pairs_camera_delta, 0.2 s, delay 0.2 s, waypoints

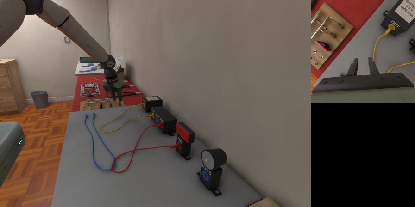R -222 -27 923, 7 79 60, 93 18 -33, 30. Base. Camera 424, 4 -93 -37

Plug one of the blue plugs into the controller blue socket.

position x=-71 y=+14 z=-26 rotation rx=+1.0 ry=-27.1 rz=-10.8 | base forward=+0 left=+0 turn_left=+0.0
